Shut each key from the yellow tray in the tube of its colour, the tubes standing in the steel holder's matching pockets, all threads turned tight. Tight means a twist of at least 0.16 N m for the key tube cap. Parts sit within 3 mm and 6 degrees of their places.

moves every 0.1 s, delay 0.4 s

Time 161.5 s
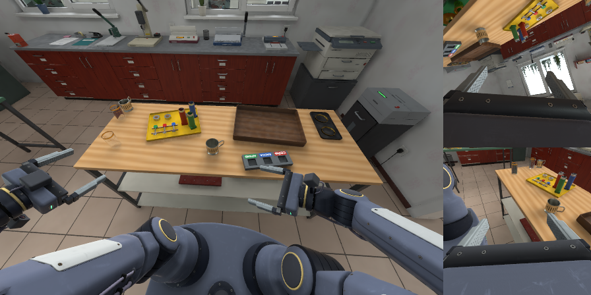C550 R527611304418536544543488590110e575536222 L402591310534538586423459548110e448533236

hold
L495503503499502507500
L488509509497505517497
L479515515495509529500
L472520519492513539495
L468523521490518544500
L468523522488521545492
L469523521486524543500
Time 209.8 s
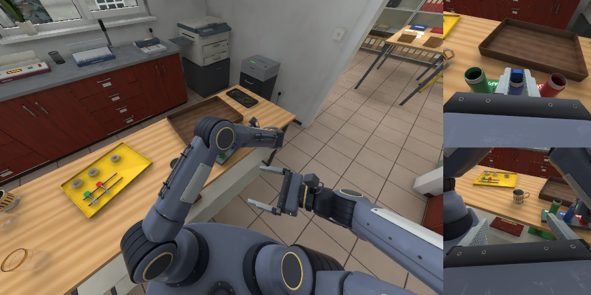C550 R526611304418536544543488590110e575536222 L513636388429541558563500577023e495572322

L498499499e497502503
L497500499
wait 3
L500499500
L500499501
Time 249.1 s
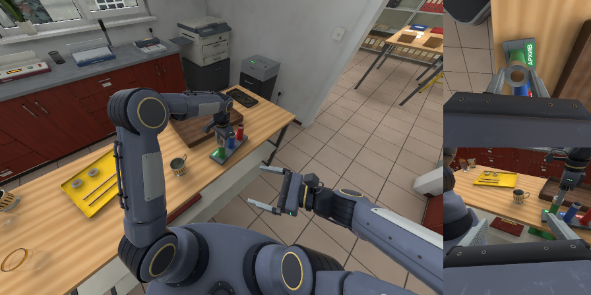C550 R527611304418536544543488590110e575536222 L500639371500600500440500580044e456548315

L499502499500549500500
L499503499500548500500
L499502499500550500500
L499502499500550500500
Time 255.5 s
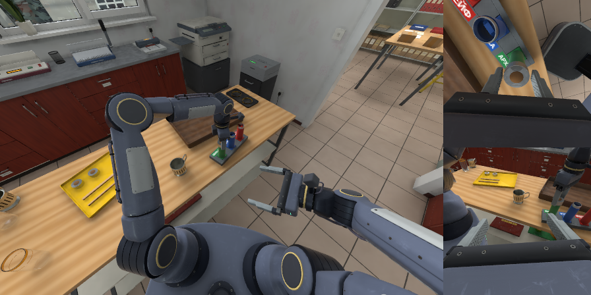C550 R527611304418536544543488590110e575536222 L500641371500600500534500406053e443557324

L500499499500443500500e509494495
L499499499500441500500
L499499499500441500500
L500499499501441500500
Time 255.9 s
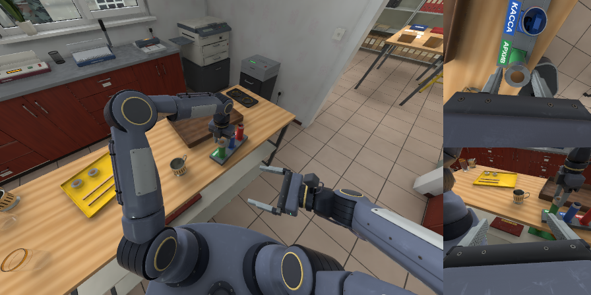C550 R527611304418536544543488590110e575536222 L500641371500600500592500462053e447554321

L500499500501441500500
L499500499500441499500
L499500499500441499500
L500499499500442500500e511496494
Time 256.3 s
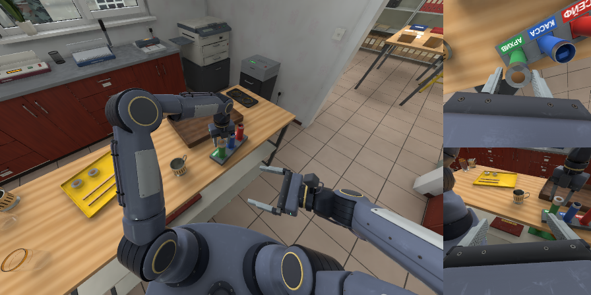C550 R527611304418536544543488590110e575536222 L500641371500600499591501542053e451551318

L500499499500443500500
L499500499500443500500
L499500499501443500500
L500499499501447500460
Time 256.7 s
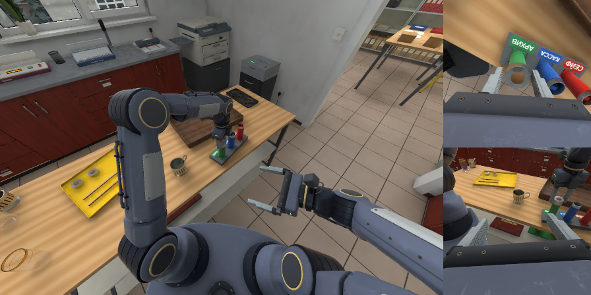C550 R527611304418536544543488590110e575536222 L500641371500600500528500596053e457548315

L500499499500461499460
L500499499500476499460
L499500500500489500500
L500499499500505501460e505500499
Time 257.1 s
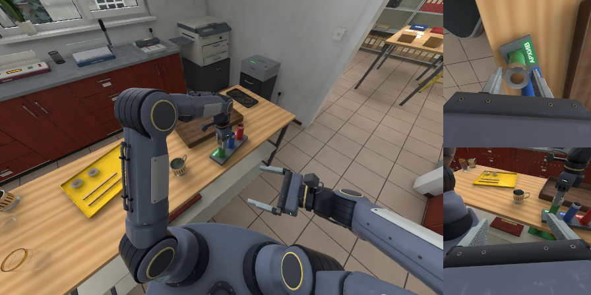C550 R527611304418536544543488590110e575536222 L500641371500600500449500586053e462547312

L499499499500529500490
L499500499500547500490
L498500499500556500490
L499500499500556501500
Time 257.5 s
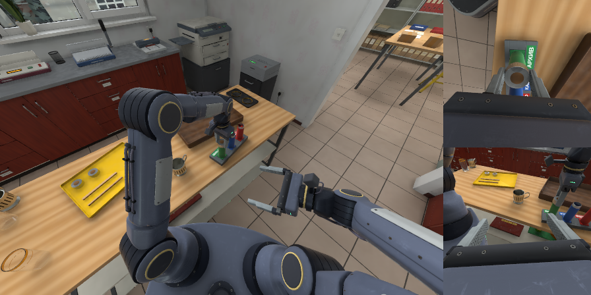C550 R527611304418536544543488590110e575536222 L500641371500600500426500567044e465546310

L499500499500555501500
L499500499500556501500
L499500499500556500500
L499500499500556500500
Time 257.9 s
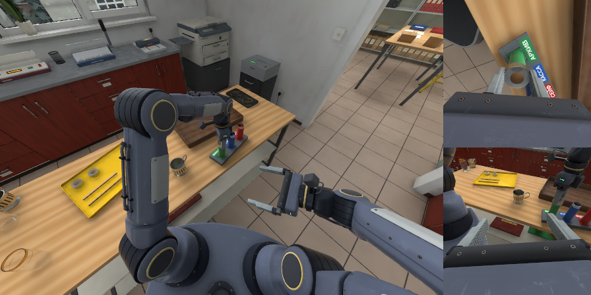C550 R527611304418536544543488590110e575536222 L500641371500600500482500598044e462546312

L499500499500557501500
L499500499500556501500
L499500499500556501500
L499500499500556501500e487508509
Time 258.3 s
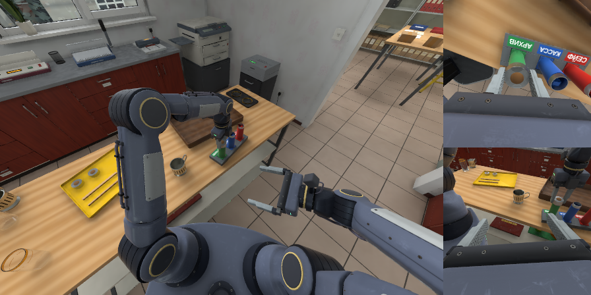C550 R527611304418536544543488590110e575536222 L500641371500600500558500581044e457548314

L499500499500557501500
L499500499500556501500
L499500499500555501500
L499500499500556501500
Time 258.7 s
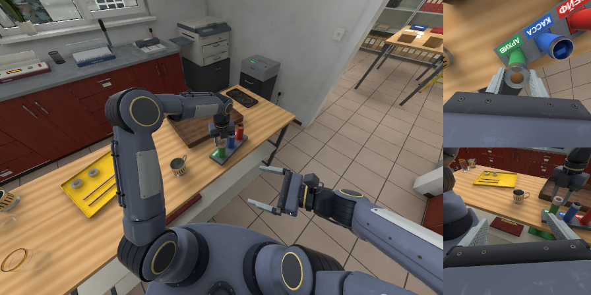C550 R527611304418536544543488590110e575536222 L500641371500600500599500514044e452550317

L499500499500556501500
L499500499500557501500
L499500499500556501500e490511508
L499500499500555501500
